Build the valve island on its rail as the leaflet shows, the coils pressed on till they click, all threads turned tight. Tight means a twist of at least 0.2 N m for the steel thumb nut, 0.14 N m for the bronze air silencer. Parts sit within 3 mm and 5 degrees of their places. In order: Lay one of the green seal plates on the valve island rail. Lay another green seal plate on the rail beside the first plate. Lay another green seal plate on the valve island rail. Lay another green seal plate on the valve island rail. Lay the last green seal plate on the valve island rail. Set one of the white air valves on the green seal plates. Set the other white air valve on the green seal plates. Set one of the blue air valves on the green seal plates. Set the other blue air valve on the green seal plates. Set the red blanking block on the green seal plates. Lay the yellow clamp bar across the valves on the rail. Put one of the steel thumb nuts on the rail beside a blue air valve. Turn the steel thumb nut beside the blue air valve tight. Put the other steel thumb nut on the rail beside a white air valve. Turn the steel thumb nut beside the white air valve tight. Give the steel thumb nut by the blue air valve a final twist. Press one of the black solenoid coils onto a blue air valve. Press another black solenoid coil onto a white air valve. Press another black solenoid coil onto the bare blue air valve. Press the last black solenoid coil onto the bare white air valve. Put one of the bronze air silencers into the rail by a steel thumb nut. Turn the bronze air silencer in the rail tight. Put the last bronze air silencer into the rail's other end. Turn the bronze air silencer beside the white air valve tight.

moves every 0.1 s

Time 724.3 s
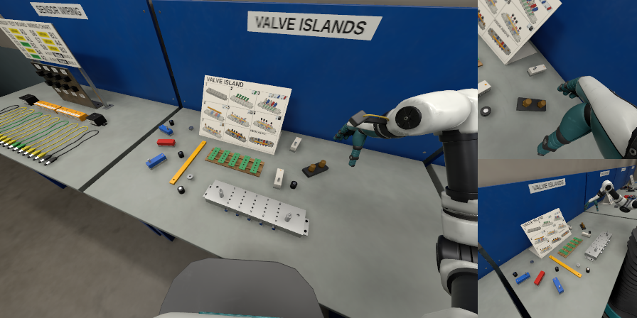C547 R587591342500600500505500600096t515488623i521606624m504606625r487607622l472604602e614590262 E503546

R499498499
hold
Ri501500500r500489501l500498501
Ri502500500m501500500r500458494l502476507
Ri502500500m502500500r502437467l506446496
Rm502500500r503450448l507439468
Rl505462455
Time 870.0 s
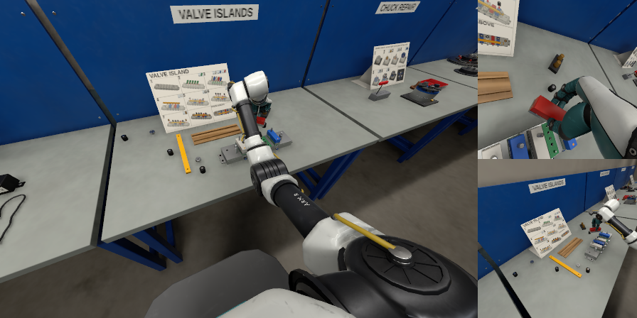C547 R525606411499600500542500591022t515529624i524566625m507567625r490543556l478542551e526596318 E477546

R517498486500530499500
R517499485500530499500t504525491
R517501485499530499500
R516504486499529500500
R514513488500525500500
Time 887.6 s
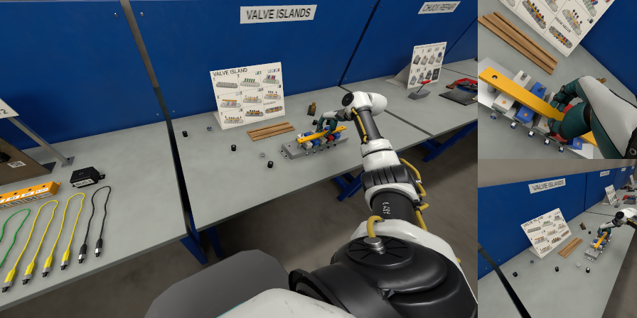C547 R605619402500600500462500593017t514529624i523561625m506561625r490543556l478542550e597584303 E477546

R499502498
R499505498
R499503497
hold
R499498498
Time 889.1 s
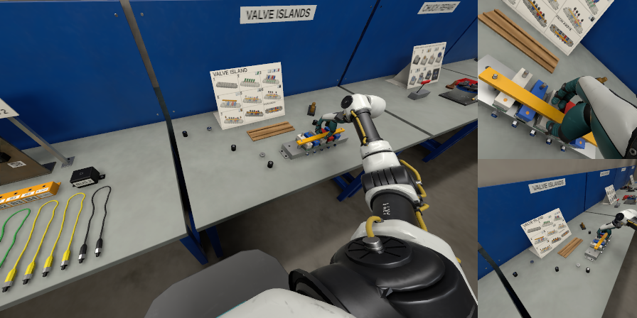C547 R605621402500600500462500593031t515524624i523570625m506570624r490541561l478540555e597584303 E477546

Rm501503501r500500502
Rr500500502l501500504
R498496498r500500502
R498485498m501502501r500500502
R498473498m501501501r500500502
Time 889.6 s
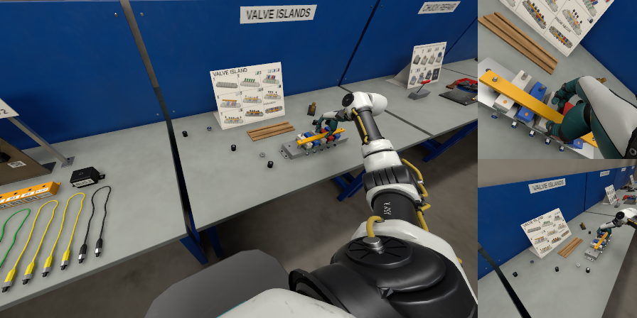C547 R605618402500600500462500593032t515524624i523570625m507573626r490541565l479539560e597583303 E477546

R499467498m500499500
R500470498m500497499r500499501
R500480498
hold
hold
hold
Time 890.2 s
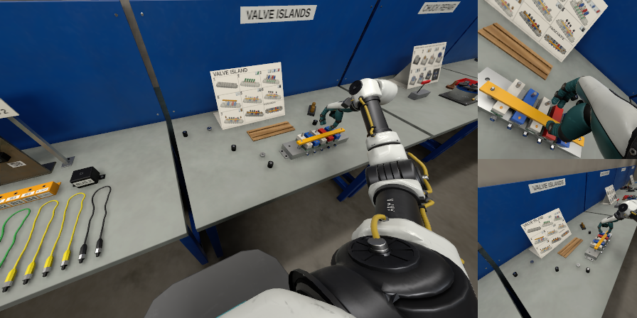C547 R605608402500600500462500593031t515524624i523570625m507570625r490540566l479539560e598580305 E477546

hold
hold
R498498498
hold
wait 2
B500499503
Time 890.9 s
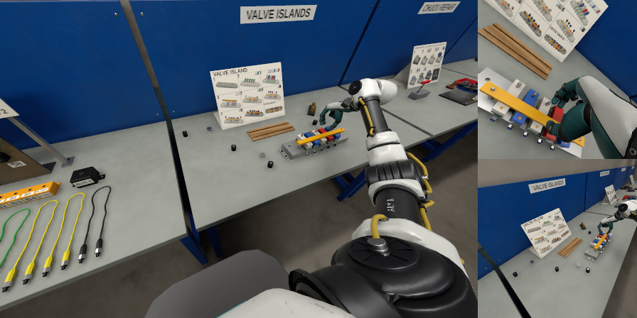C547 R605608402500600500462500593031t515524624i523570625m507570625r490540566l479539560e598580305 E477546

B499498511
B498495523
B498492535
B498490546
B497488555
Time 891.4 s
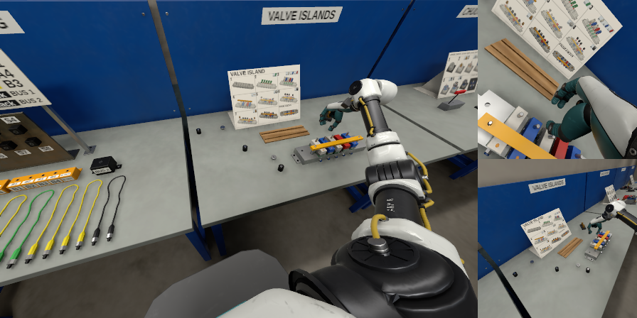C547 R605608402500600500462500593031t515524624i523570625m507570625r490540566l479539560e598580303 E477546

B496486562
B496485570
B496484574
B496483576
B496483576
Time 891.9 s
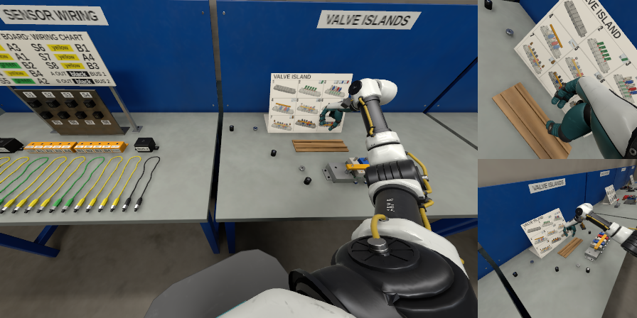C547 R605608402500600500462500593031t515524624i523570625m507570625r490540566l479539560e597580305 E477546

B496484575
R499498499 B496485570
B496486565
B497487557
B498489548
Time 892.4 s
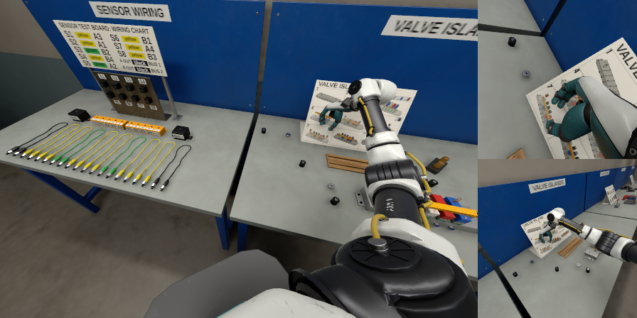C547 R605608402500600500462500593031t515524624i523570625m507570625r490540566l479539560e597580305 E477546

B498492539
B498495527
B499497515
hold
hold
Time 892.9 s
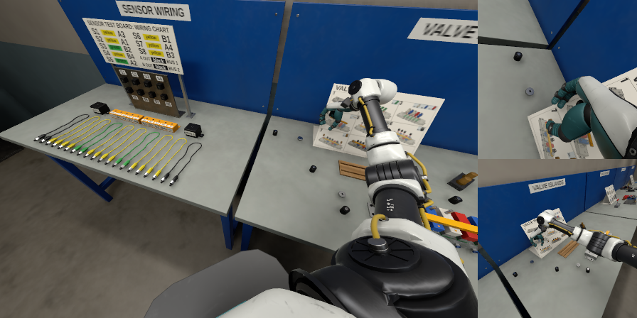C547 R605608402500600500462500593031t515524624i523570625m507570625r490540566l479539560e597580305 E477546

hold
hold
R490498504500505500500t500495500i500505500m499504500
R480498510500510500500
R469499517500515500500
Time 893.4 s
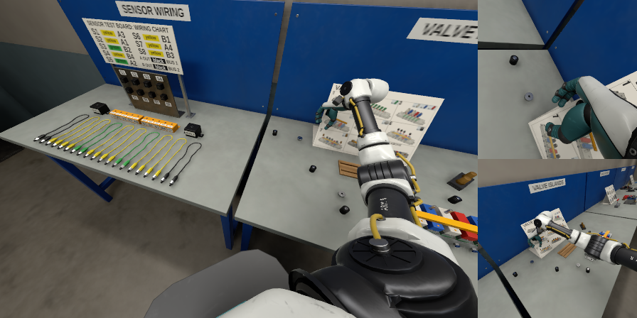C547 R599608405500600500471500596039t515520624i523574625m506573625r490540566l479539560e594582307 E477546

R464502521500518500500
R465515520501517500500
R471530516501515499500
R483539509500509499500
R492540503500504500500
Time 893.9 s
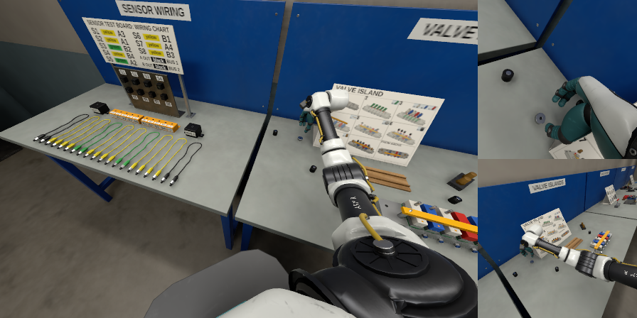C547 R586622414500600500496500600040t515519624i523575625m506574625r490540566l479539560e577593313 E477546

R499532499
R500523498
R500511498
hold
hold
hold
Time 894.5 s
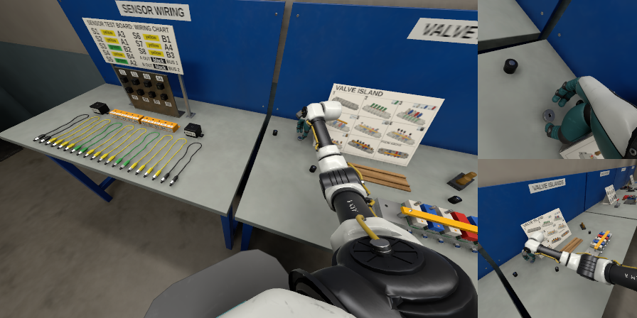C547 R586631414500600500496500600040t515519624i523575625m506574625r490540566l479539560e576596311 E477546

hold
hold
hold
R499497499
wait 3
R502505499
R504513500
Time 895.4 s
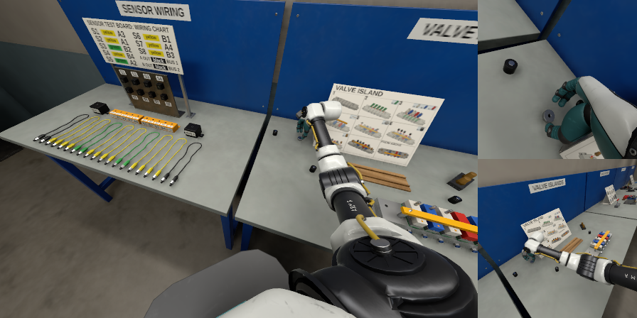C547 R586632414500600500496500600040t515519624i523575625m506574625r490540566l479539560e575596312 E477546

R502516500
R500514499
R500507498
R500501498
hold
R499498498
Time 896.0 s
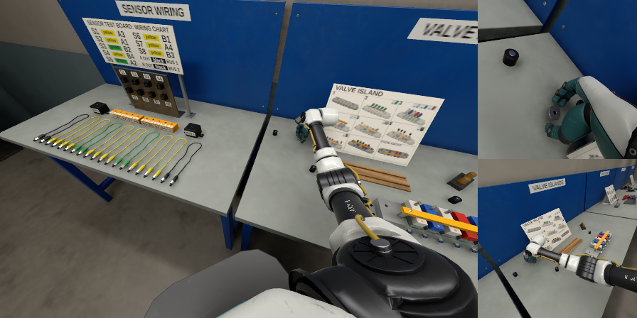C547 R587638415500600500496500600040t515519624i523575625m506574625r490540566l479539560e574597312 E477546

Rt500506500i500495500m500495500
Rt500512500i500489500m500489500
Ri500489500m500489500
Rt500501500i500499500m501500500
Rt501506499i500498499m500498499r500500499l500500499
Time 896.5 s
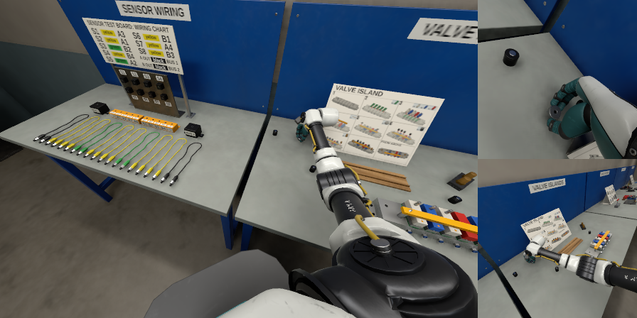C547 R587638415500600500496500600023t515528624i523566625m506566625r490540566l479539560e574597312 E477546

Rt501511497i499495499m500496498r500500497l500500497
R500497498t502515495i499492498m500492497
R500495498t501513496m500494498r500500497l501500497
R500490498i499492498r500500497l501501498
R499480499r500500497l501501498
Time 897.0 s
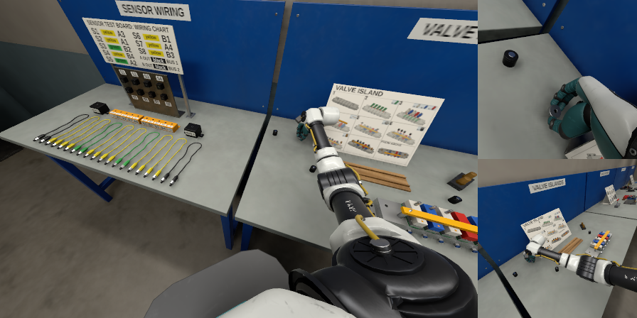C547 R587637415500600500496500600017t515532623i523565625m506563624r490540562l479540556e574597312 E477546

R499470499r500500497l500500498
R499457498r500500497l500500498
R498449496500497500500
R494447492500489500500r500501498l500501498
R488455487500481500500
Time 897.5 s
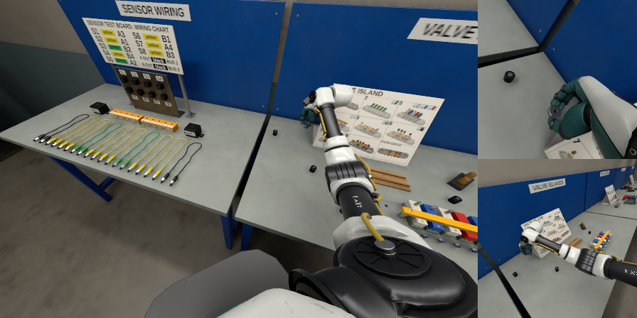C547 R585613413500600500485500599017t515532623i523565625m506563624r491540558l479541552e578591313 E477546

R485469483500475500500
R484485481499471500500r499501499l500501499
R484495481499471501500
R485498483500474501500
R488499486500479501500t502512497r500502499
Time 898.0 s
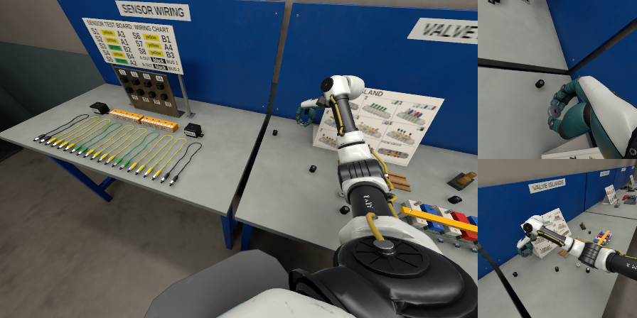C547 R577608404500600500441500581017t515532623i523565625m506563624r490541557l478542551e585587312 E477546

R491499489500484501500
R495498493500491500500
R498498497
hold
hold
hold
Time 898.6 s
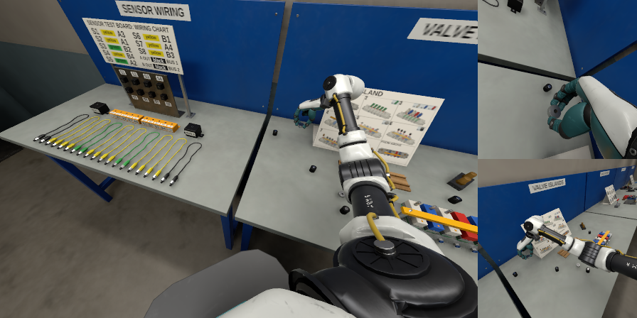C547 R576608403500600500432500574017t515532624i523565625m506563624r490543556l478542551e585586312 E477546

B497498497
B493495491
B487491484
B482487477
B477484470
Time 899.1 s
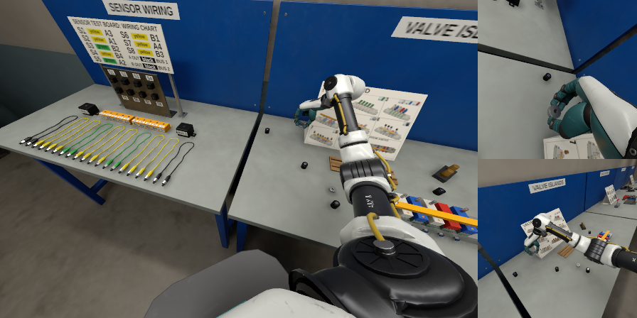C548 R577608402500600500432500574017t515532624i523565625m506563624r490543556l478542551e587586311 E477546

B473482465
B469480461
B466478457
B464476454
B462475451
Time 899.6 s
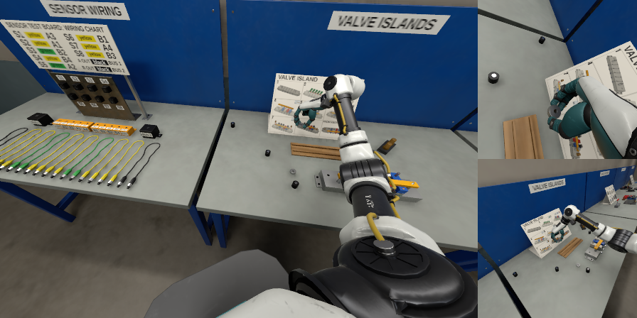C547 R576608402500600500432500574017t515532624i523565625m506563624r490543556l478542551e586586311 E477546

B461475450
B461475450
B461475451
B463476453
B466477456
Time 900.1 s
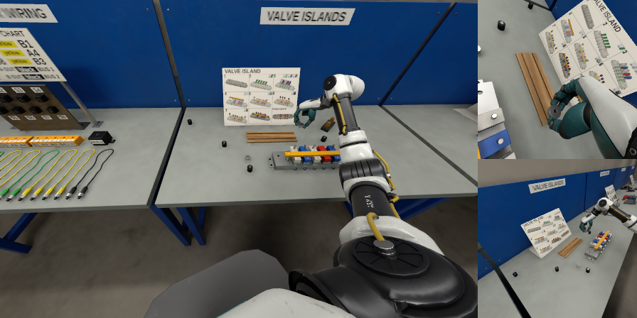C547 R575608403500600500432500574017t515532624i523565625m506563624r490543556l478542551e585586312 E477546

B468479459
B472481464
B476484469
B481487475
B485490481
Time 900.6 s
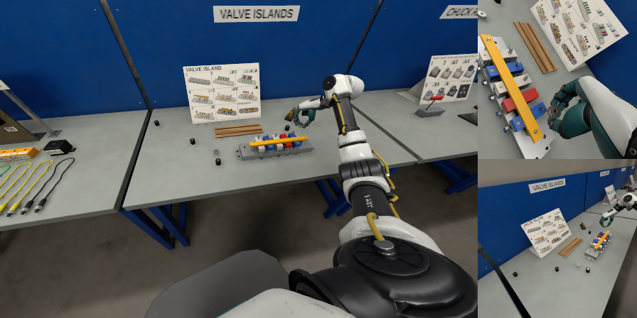C547 R575608403500600500432500574017t515532624i523565625m506563624r490543556l478542551e584586312 E477546

B491494488
hold
hold
hold
hold
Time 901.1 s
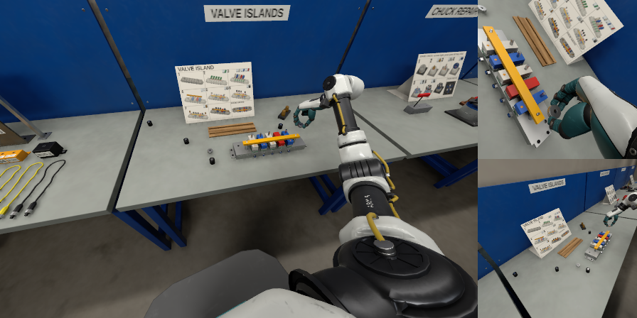C547 R575608403500600500432500574017t515532624i523565625m506563624r490543556l478542551e586586311 E477546

hold
hold
hold
hold
hold
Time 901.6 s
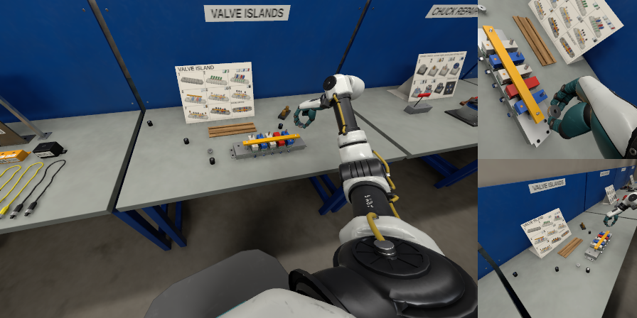C547 R576608403500600500432500574017t515532624i523565625m506563624r490543556l478542551e585586312 E477546

R494503495i499491498
R491509492
R493515493
R497516496
R499510498
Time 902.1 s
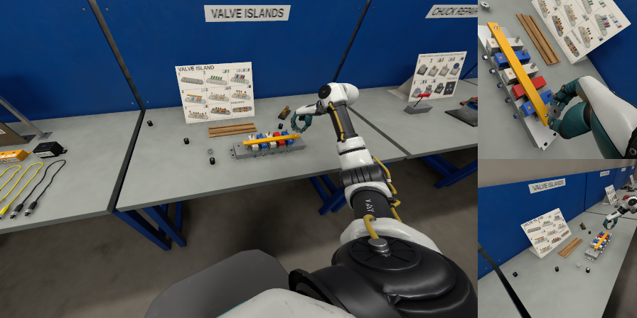C547 R573614401500600500432500574017t515531624i524564626m506563624r490543556l478542551e587590308 E477546

hold
R499498498500499500500
hold
hold
R500500499
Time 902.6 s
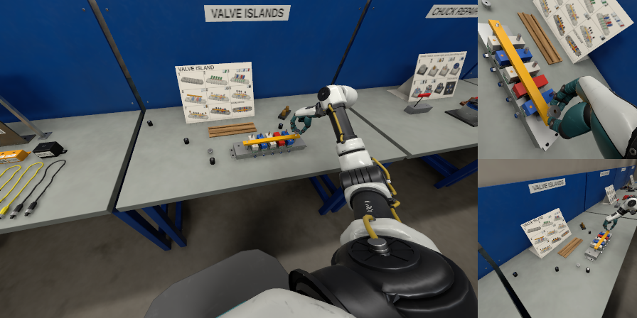C547 R573615401500600500432500573017t515531624i524564626m506563624r490543556l478542551e587590308 E477546

R500503499
R500505499
R499505499
R499502498
Ri499492497m500496499
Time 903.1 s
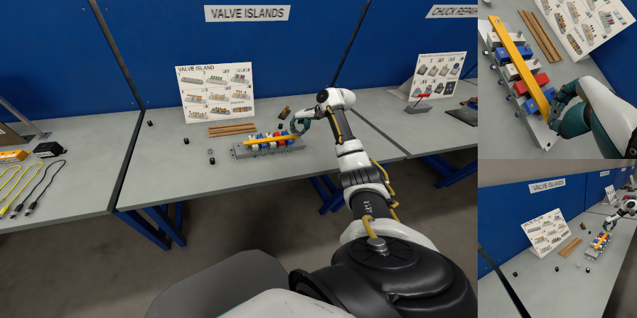C547 R573618401500600500432500573017t515531624i524564625m506562624r490543556l478542551e587591308 E477546

hold
hold
R499499498500518500500
R499499498500537500500
R499499497500544500500
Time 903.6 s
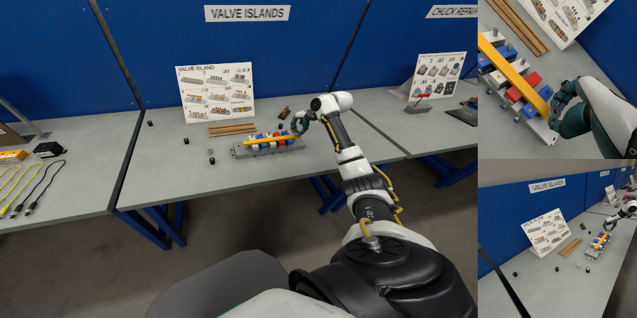C547 R573618401500600500453500588017t514531624i524564625m506562625r490543556l478542551e589594304 E477546

R498499498500544500500
R498499498500545499500
R498499498500545499500t504513497
R498499498501545500500
R498498498500542500500
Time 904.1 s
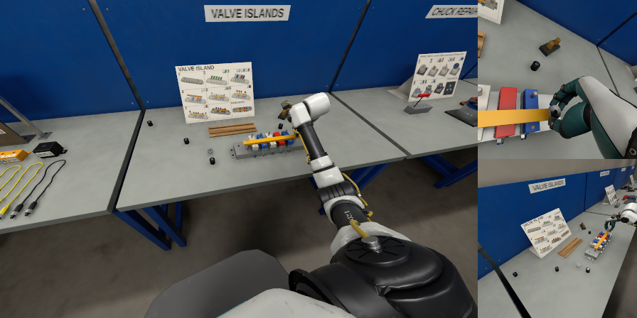C547 R573618401499600500539500592017t514532624i524564625m507563625r490543556l478542551e576604305 E477546

R498496498500527499500
R498494499500510499500
Rt505512496m499495498
hold
hold
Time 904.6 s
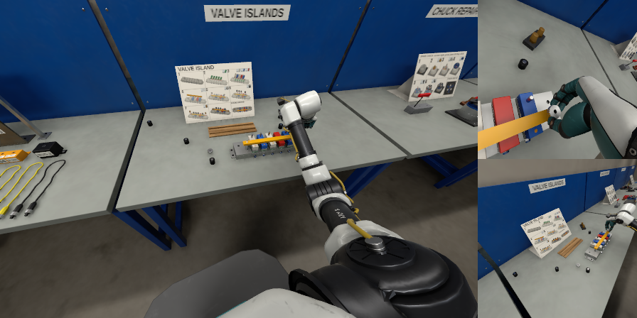C547 R573618400500600500553500585017t515532624i524564625m506563625r490543556l478542551e567606307 E477546

R498496499t502506498i499496499m500498499
R498498499t499500500i500499500m501500500
Rt500498500i500502500m501502500
Rt500496500i500504500m500504500
Rt500496500i500504500m500505500
hold
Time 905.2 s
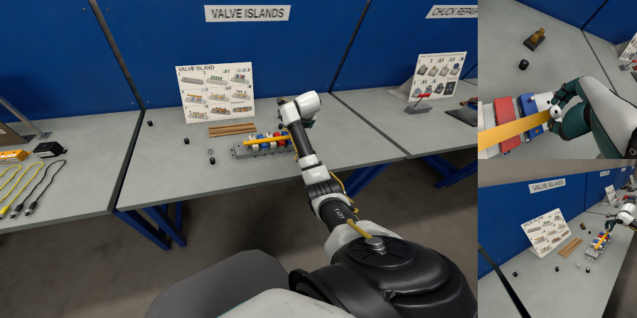C547 R573618401500600500553500585026t514527624i524569625m506568625r490543556l478542551e567606308 E477546

R500499500t500497500i500499500r500500501l500500501
R499498501t501498500i500499500r500498504l500498503
R492498505t501498500r500499503l501497504
R484498507i500501500r500498506l500499504
R484498498l500500503
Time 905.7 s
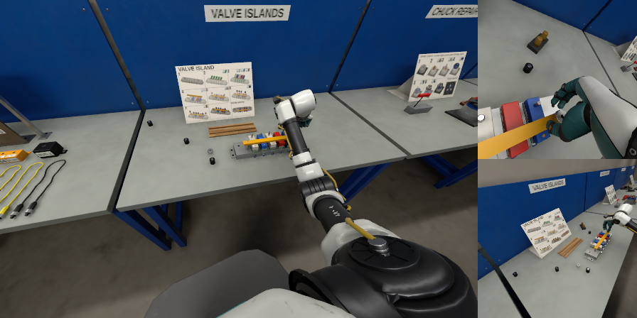C547 R569618403500600500553500585029t515525624i524568625m506569625r490541560l478540555e562605310 E477546

R491498485r500500504l500500503
R504499479r500500502
R516499480r500500502
R524499485m498490498l501500501
R526500492m497484497r500500501
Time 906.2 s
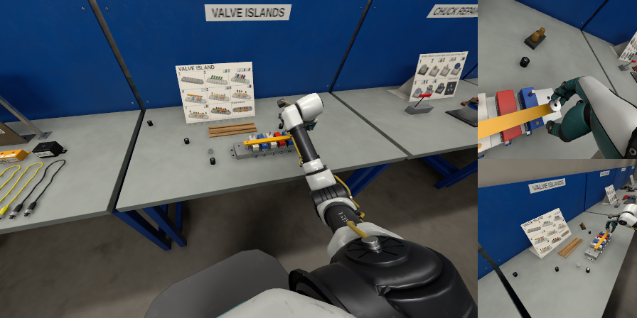C548 R574617396500600501553499585035t515524624i526577626m507572626r490540565l479540559e572607304 E477546

R522500502i497491499m499488497r500500501
R514499512i497491499m500498500
R502498520i499498500m501503501l500499501
R492498522i500501500
R482498518
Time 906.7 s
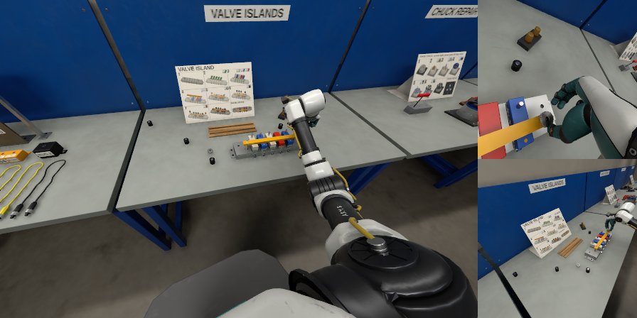C547 R577618404500600499553501585035t507519624i523568625m507569625r490540566l479539560e569603310 E477546

R476498512m500501500
R473498503t513508501
R475498495t516513500
R485499484t506507499
R496498477t500501500
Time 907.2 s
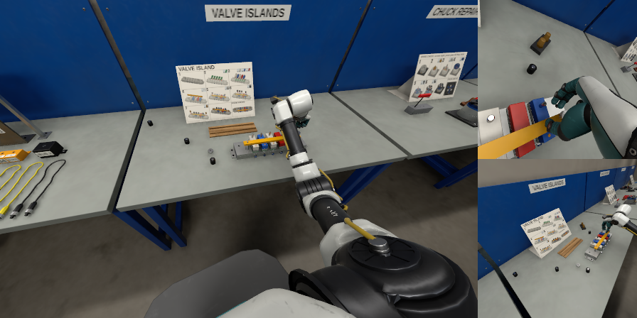C547 R567618402500600500553500585028t518526624i523569625m507569625r490540566l479539560e561606310 E477546

R509498476t497498500
R517498479
R525499485m498491498
R526499492m497484497
R522499502i497491499m498487497
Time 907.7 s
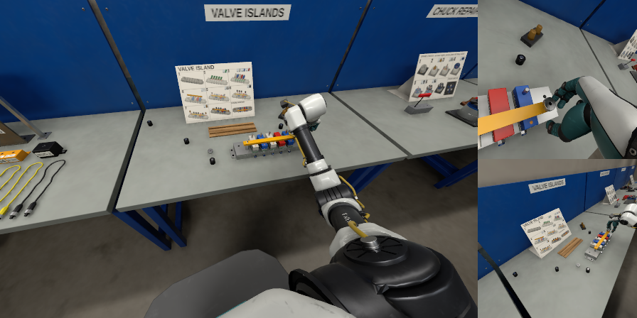C547 R577618396500600500553500585030t515524624i524572626m506568625r490540566l479539560e574607303 E477546

R514499512i498492499m499498500
R502498521i500498500m500502501
R492499523i500501500m501504501
R482498518
R475498511t505504500i500501500
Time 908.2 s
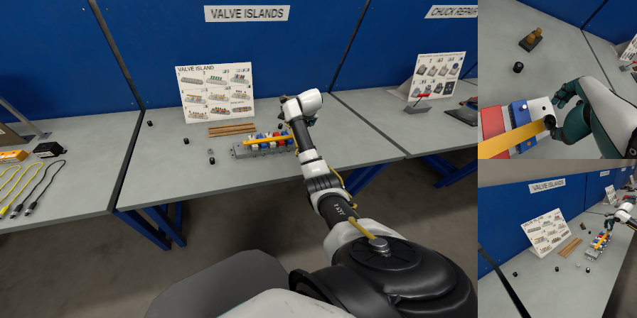C547 R575618406500600499553501585038t503516623i523569625m506569625r490540566l479539560e566603311 E477546

R472499503t513508501
R475498495t516513501
R486499485t506507500
R496498477t500501500
R508498475t497498500
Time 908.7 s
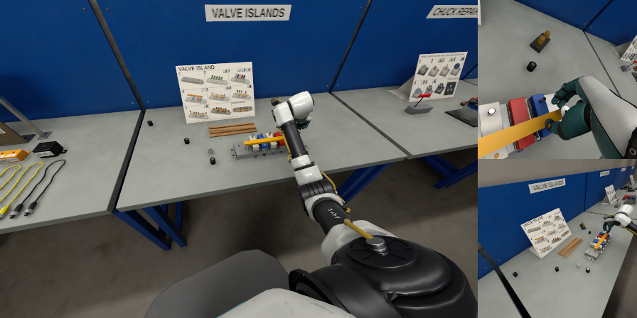C547 R567618400500600501553499585030t517526625i523569625m508574626r490540566l479539560e563607308 E477546

R517497479
R525499485m498491498
R526499492m497484497
R522499502i497491499m498487497
R514499513i498492499m499498500
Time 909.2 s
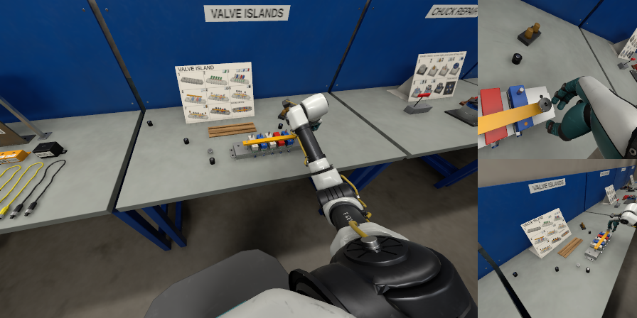C547 R578618398500600500553500585028t515524625i523569625m506566624r490540566l479539560e575606304 E477546

R502498521i500498500m500502501
R491499523i501501500m501504501
R482499517
R475498511i500501500
R473498503t513508500
